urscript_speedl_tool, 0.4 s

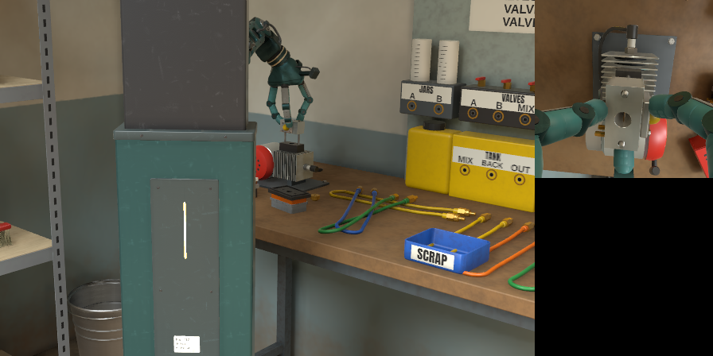R 64 331 1961, 12 99 -1, -92 11 -38, 40, tips 0 -24 151, 28 16 152, -25 15 151. Base. Camera 505, 0 24 97, 100 -1 0

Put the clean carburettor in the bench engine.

speedl(in_tool([-0.003, 0.008, 0.063, 0.01, 0.00, 0.00]), a=5)
rq_move(211)
set_thumb([0.000, 0.000, 0.000])
set_index([0.000, 0.000, -0.003])
set_middle([0.000, 0.000, 0.000])
set_base([0.000, 0.000, 0.000])
